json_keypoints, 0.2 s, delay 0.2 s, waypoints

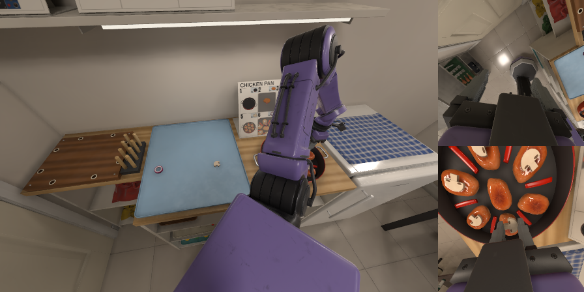R 28 -683 82, 1 1 -100, 65 -76 0, 30. L 492 319 406, 0 0 -100, 0 -100 0, 94. Base. Head -54 49. Camera 95 -64 612, 39 -54 -75, -81 -58 0
{"right": {"points": [26.9, -684.4, 202.1, 11.5, -664.3, 82.2, 43.5, -702.3, 82.1]}, "left": {"points": [491.8, 319.4, 525.7, 491.9, 262.4, 405.8, 491.9, 376.4, 405.7]}, "base": [0.0, 0.0, 0.000], "head": [-0.948, 0.849]}

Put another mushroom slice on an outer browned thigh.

{"right": {"points": [-1.2, -692.8, 187.4, -17.7, -675.3, 67.5, 14.8, -709.3, 67.3]}, "left": {"points": [491.8, 319.6, 525.6, 491.9, 262.7, 405.6, 491.9, 376.7, 405.6]}, "base": [0.2, 0.1, 0.000], "head": [-0.944, 0.850]}
